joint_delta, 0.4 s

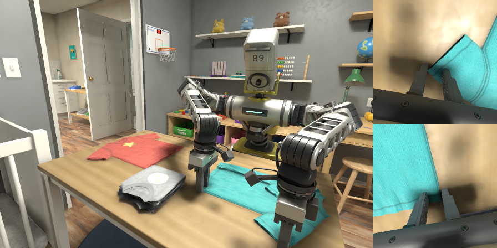R joints 111 4 -125 62 -54 74 -44, 539 -36 794, 0 0 -100, 100 0 0, 26. L joints 102 16 -120 40 -62 83 -71, 613 211 794, 0 0 -100, -100 0 0, 28. Torso joints 220. Base. Camera 1018 207 1143, -81 -53 -26, -55 84 2

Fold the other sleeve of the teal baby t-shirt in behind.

R507507499526497490513489 L510517498541497491519487 B500500500
